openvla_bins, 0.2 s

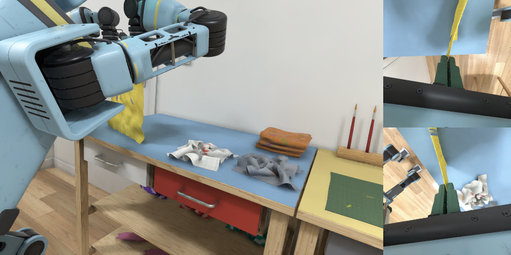R -180 -191 818, -2 96 28, 76 -17 62, 3. L -345 -256 1010, -2 96 28, -77 17 -62, 2. Base. Camera 1058, 9 -97 -23

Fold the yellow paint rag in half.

135 134 136 125 127 132 14 135 135 136 125 127 132 0 128 128 128
